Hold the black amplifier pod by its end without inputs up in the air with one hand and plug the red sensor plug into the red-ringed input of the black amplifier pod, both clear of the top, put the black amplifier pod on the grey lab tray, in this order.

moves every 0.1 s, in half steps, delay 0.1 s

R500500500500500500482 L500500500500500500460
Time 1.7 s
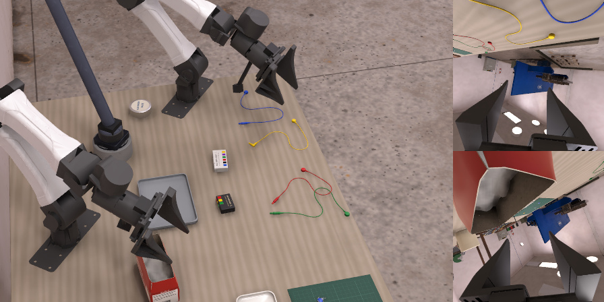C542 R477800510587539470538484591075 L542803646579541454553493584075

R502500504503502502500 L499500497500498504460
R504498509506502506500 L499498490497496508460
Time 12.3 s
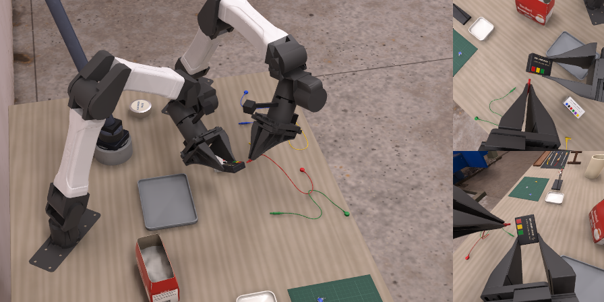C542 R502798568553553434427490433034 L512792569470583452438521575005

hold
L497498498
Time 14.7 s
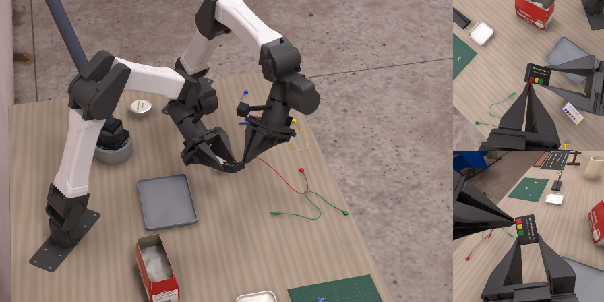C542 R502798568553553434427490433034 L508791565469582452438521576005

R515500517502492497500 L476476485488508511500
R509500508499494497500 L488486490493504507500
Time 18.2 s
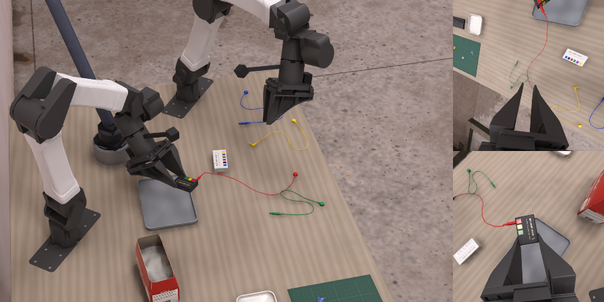C542 R471814570546584472455496411034 L523785593491590457474540588020

R467554500
R479540499
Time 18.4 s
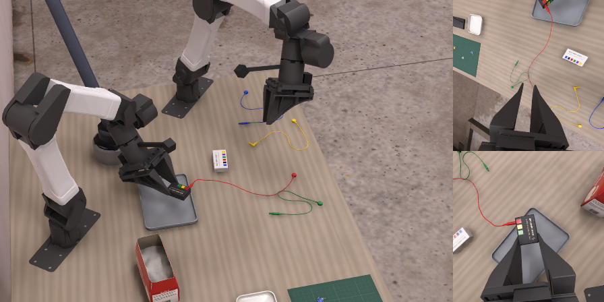C542 R467820571543587478458498409034 L523785593491590457474540588020

R488524500500500500500
hold
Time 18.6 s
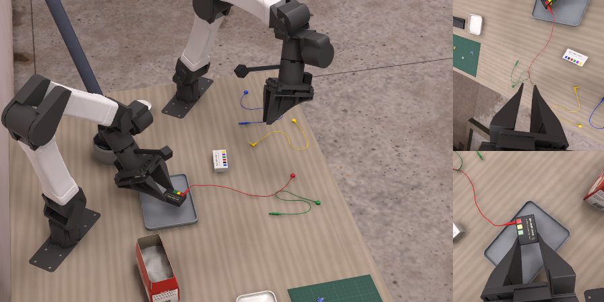C542 R465823570543588479459498409034 L523785593491590457474540588020

hold
hold
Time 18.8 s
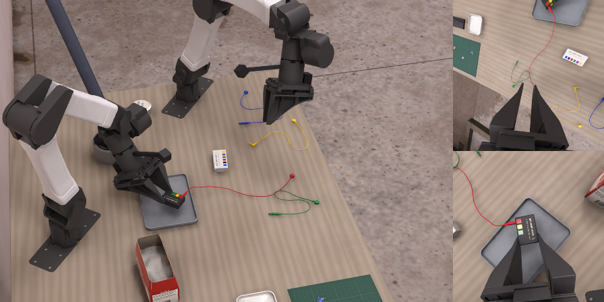C542 R465824571543588479459498409034 L523785593491590457474540588020

hold
hold
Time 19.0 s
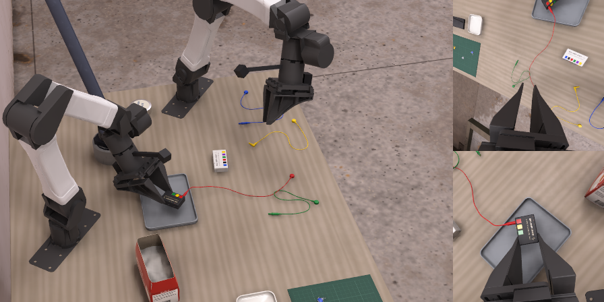C542 R465824571543588479459498409034 L523785593491590457474540588020

hold
hold
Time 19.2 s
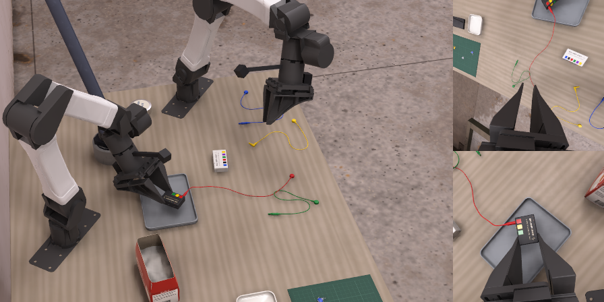C542 R465824571543588479459498409034 L523785593491590457474540588020

R502508501502500501500 L506502494500502496508
R503516502504500500500 L511510486503506492500
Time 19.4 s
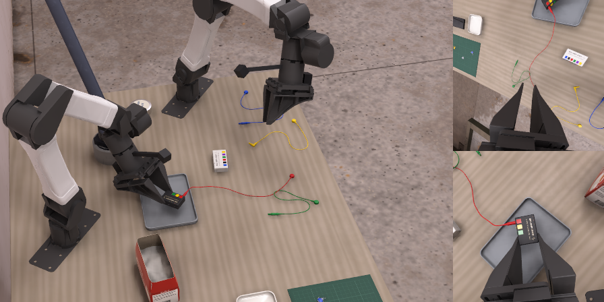C542 R465824570543588478459498409034 L523785592491590457475540588020

R502520504504500500500 L532528475508510479500
R501522503504500500500 L548546464513512468500
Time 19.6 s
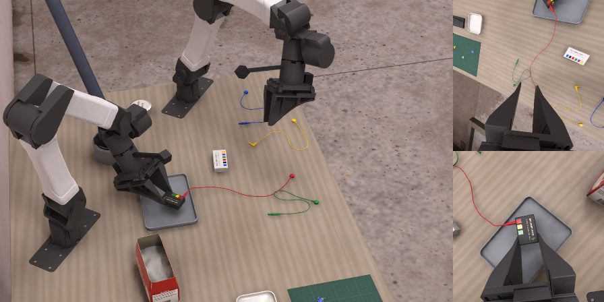C542 R465826571540590483468497405034 L525786591493591458478540589028

R501520503 L560556457517516458500
R502514501 L563558457518516457500
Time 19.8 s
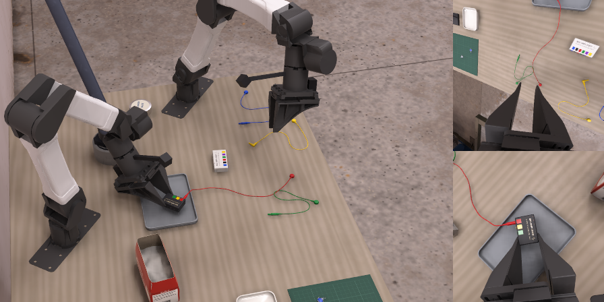C542 R465828571542589481459500409034 L530791587502593463486537592028

R502508501 L560560457519518455500
L555562461520518456500
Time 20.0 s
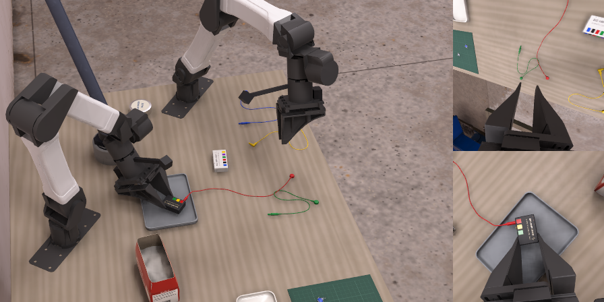C542 R465829571542589481459500409034 L535796583514594468496533594028

R500502500 L550562465520518456500
R500502500 L547562466519518455500
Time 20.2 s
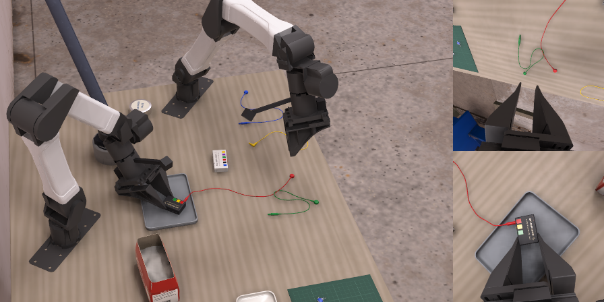C542 R465829571542589481459500409034 L540802580525593473506526596028

L541560469519518455500
L536558473519518455500
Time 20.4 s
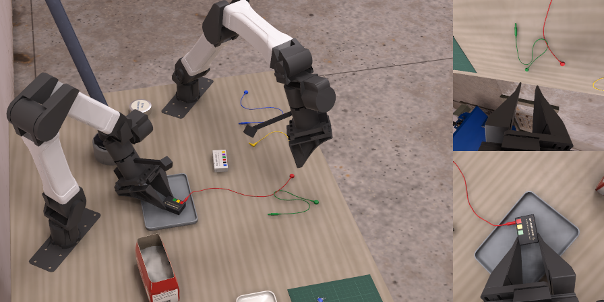C542 R465829571542589481459500409034 L545808577537590477515519597028

L531554477519518458500
L526552481517516461500
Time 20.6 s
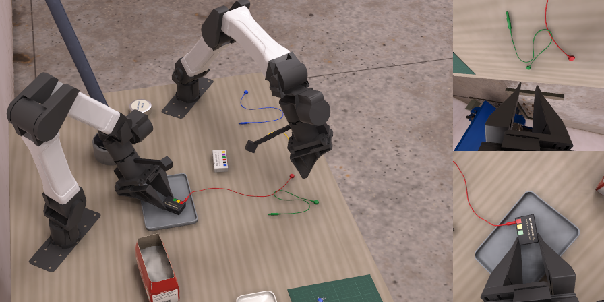C542 R465829571542589481459500409034 L548813575548585480522510597028

L521546485512512470500
L516540489507506481500
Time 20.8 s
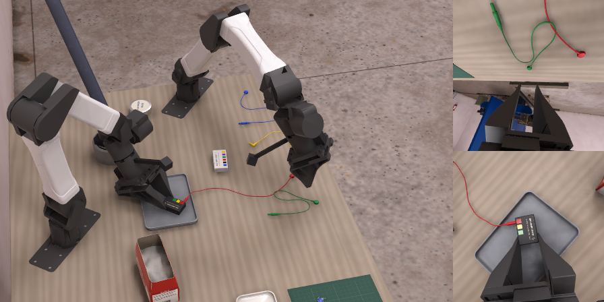C542 R465829571542589481459500409034 L550818573557580482528502596028

L510528492
L505516496
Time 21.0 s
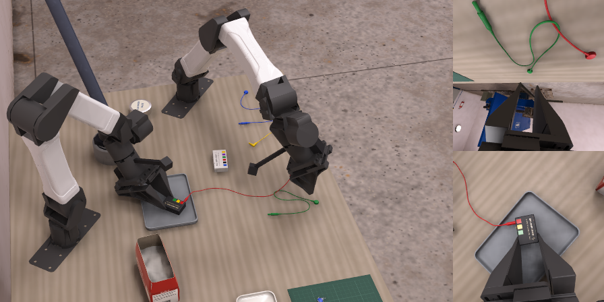C542 R465829571542589481459500409034 L551821572561577482529499596028

hold
hold
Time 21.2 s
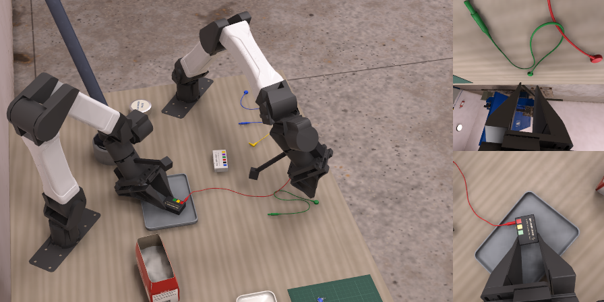C542 R465829571542589481459500409034 L552822572561577482529499596028

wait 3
R500502500 L506512501
L511520502
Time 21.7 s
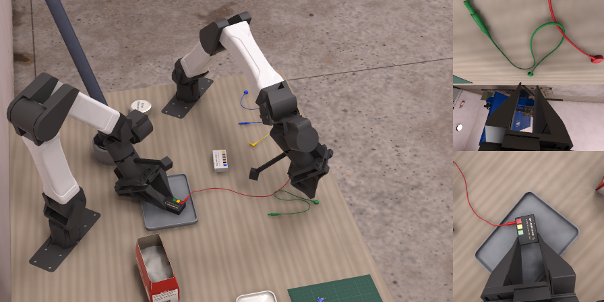C542 R465829571542589481459500409034 L552822572561577482529499596028

R499502502 L512526500
L510528499
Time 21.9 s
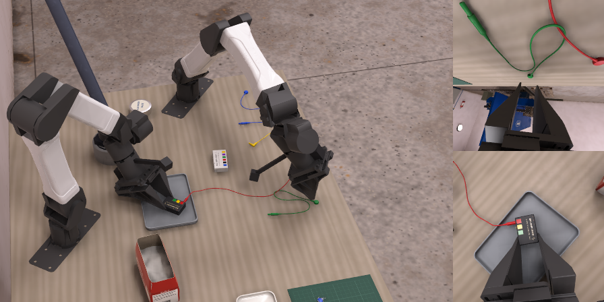C542 R465829571542589481459500409034 L553824572561577483529498596028

R500502500 L506526499
L503520499
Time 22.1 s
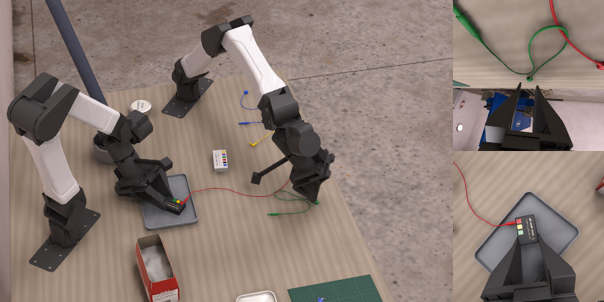C542 R465829571543588481459500409034 L554827572561577483529498596028

L501514498
hold
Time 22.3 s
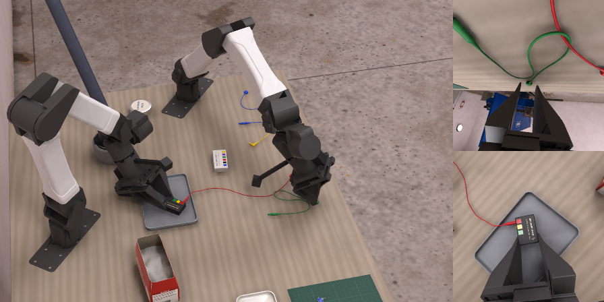C542 R465829571543588481459500409034 L554829572561577483529498596028

hold
L500504500
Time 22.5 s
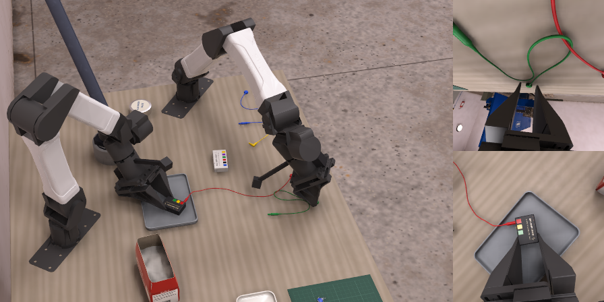C542 R465829571543588481459500409034 L554829572561577483529498596028

hold
hold
L500504500500500500497
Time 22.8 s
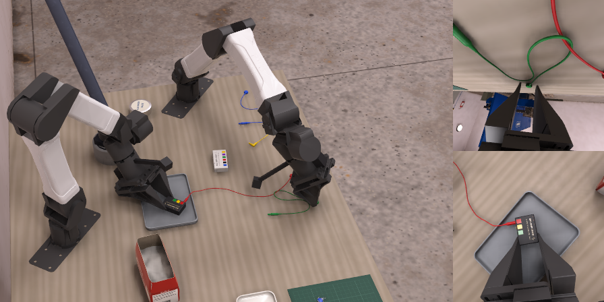C542 R465829571543588481459500409034 L554829572561577483529498596028

hold
L501504503502500501497
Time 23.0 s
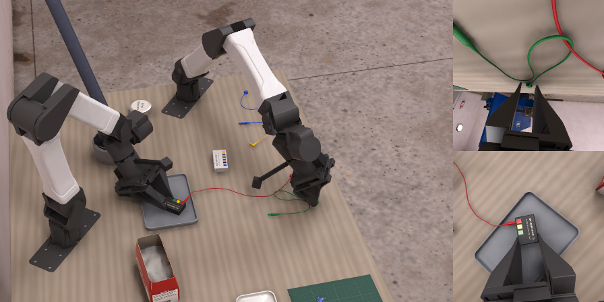C542 R465829571543588481459500409034 L554829571562577482529499596025

hold
L499504502502500501497
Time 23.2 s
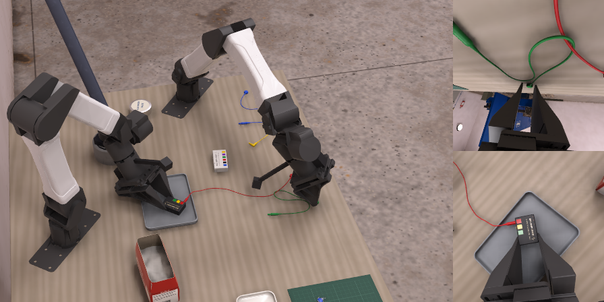C542 R465829571543588481459500409034 L554829571561577482529499596022

hold
L501504503502500501497
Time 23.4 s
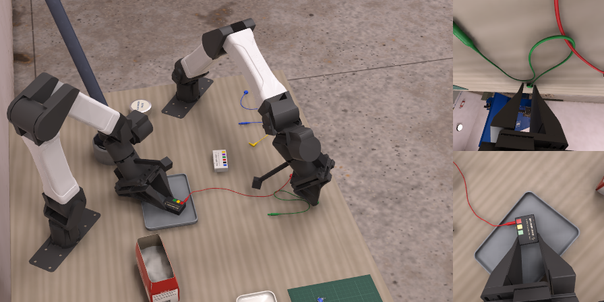C542 R465829571543588481459500409034 L554829571561577482529499596019

hold
L501504503500500500497
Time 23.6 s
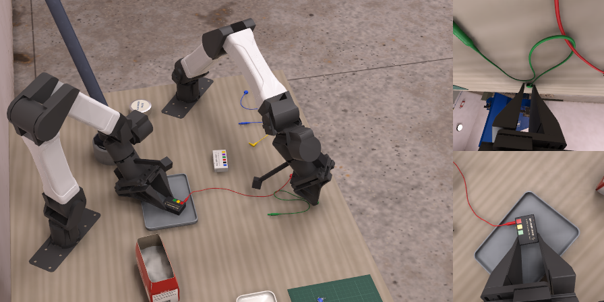C542 R465829571543588481459500409034 L554829571561577482529499596016

hold
L499504502502500501497
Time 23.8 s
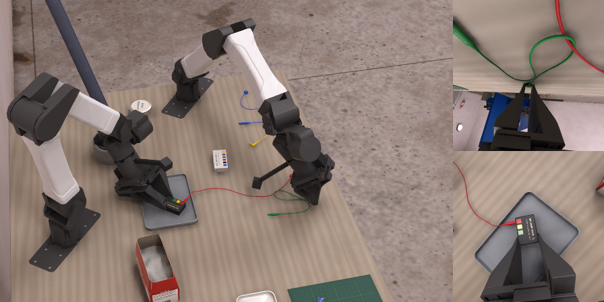C542 R465829571543588481459500409034 L554829571561577482529499596013

hold
L500504504
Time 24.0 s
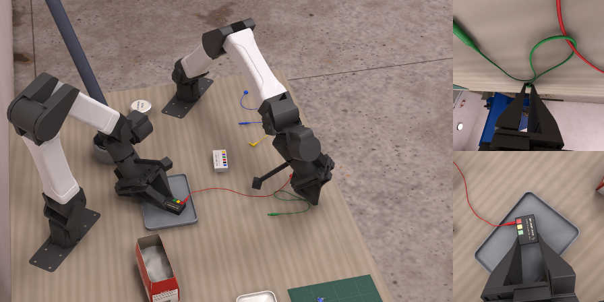C542 R465829571543588481459500409034 L554829571561577482529499596011

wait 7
L501502503
L502498504
L510492499503506499500
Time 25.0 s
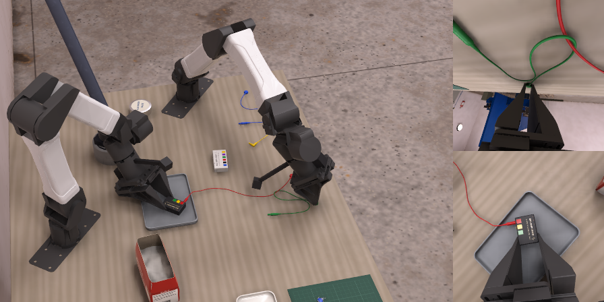C542 R465829571543588481459500409034 L554829571561577482529499596011

L520488491501518498500
L530486483501528498500
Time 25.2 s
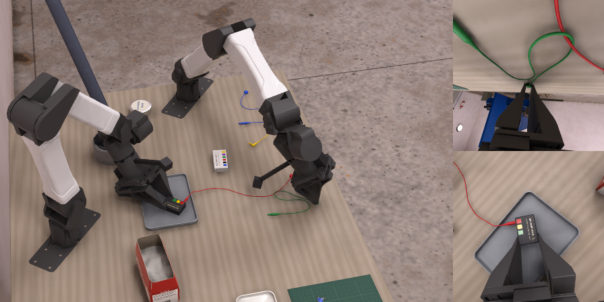C542 R465829571543588481459500409034 L555828571561577481531498595011

L534490479500536500500
L539492475500538500500
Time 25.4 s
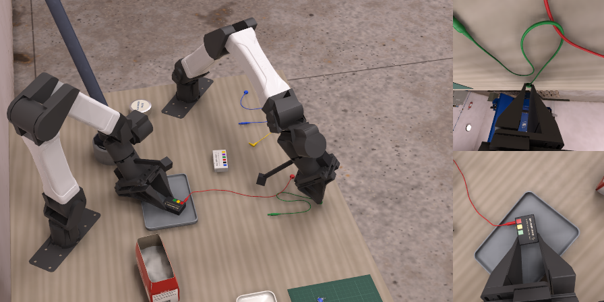C542 R465829571543588481459500409034 L558827569559577475541498591011

L539498475501540498500
L538502477501540498500
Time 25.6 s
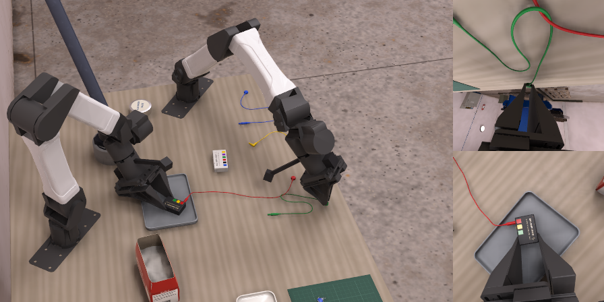C542 R465829571543588481459500409034 L562826567556577468552498586011

L535506477503540499500
L529510480501534498500
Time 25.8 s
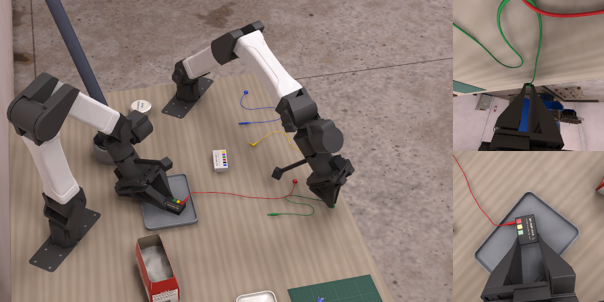C542 R465829571543588481459500409034 L565826565551577461563497578011

L520514487500524500500
L513512494500514500500
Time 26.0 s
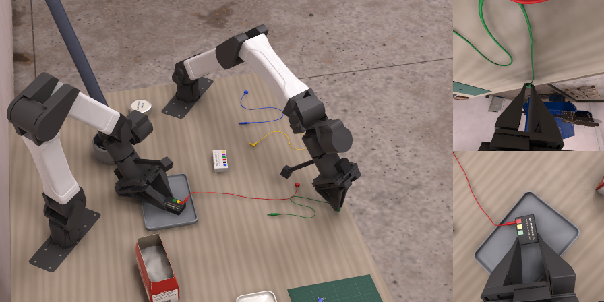C542 R465829571543588481459500409034 L567827563548576457569497572011

L508508495
hold
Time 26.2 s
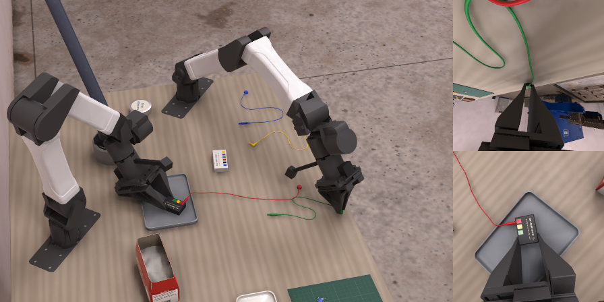C542 R465829571543588481459500409034 L569828563546576455573497568011

hold
L502502501502502501500
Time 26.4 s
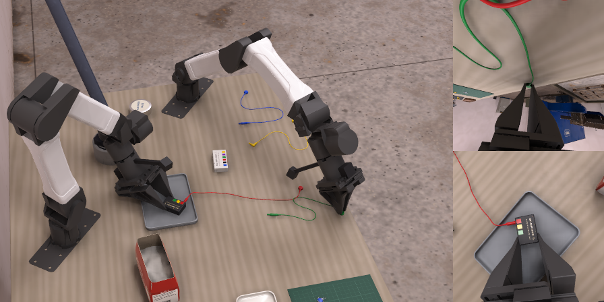C542 R465829571543588481459500409034 L569829562546576455573497568011

hold
hold
